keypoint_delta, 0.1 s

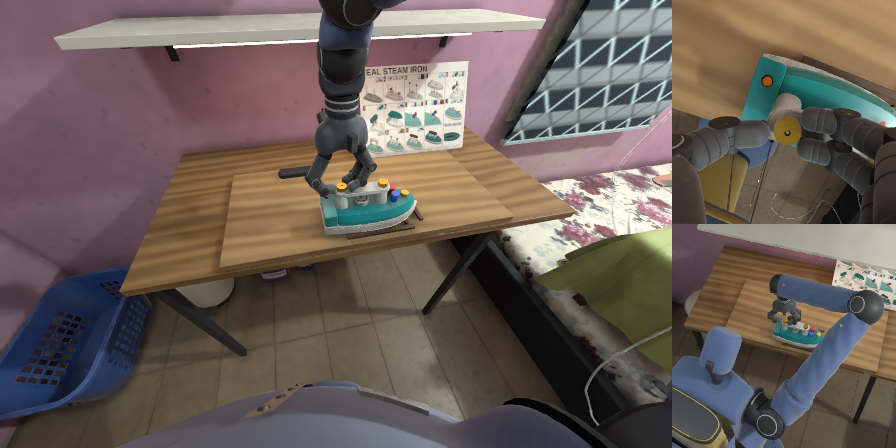R 10 345 422, 0 100 0, 88 0 48, 25, tips 0 -24 158, 15 23 160, -15 23 160. Base. Head 3 48. Camera 479, 0 74 67, 100 0 0

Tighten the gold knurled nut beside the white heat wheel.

R501500499515500489485500510t500501501i500500500m500499500 B500500500 E500500
